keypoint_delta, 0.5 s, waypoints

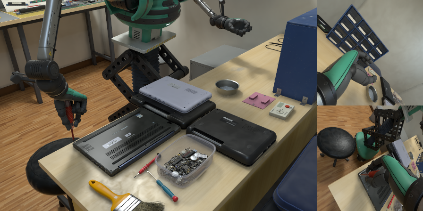R -281 495 728, 3 98 -19, 25 18 95, 9, tips 16 33 124, 24 59 125, 6 56 124, -10 43 56, -22 42 51. L 365 377 1314, -19 2 -98, -98 3 20, 42, tips 15 -18 124, 23 -75 126, 6 -75 125, -10 -40 66, -21 -39 60. Base. Camera 584, -1 51 86, 100 2 0

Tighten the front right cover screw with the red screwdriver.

R511502497471502516485499491t502517494i498491497m501495498r500500500l500500500 L499500499496501501505500499t500500500i500500500m500500500r500500500l500500500 B500501500
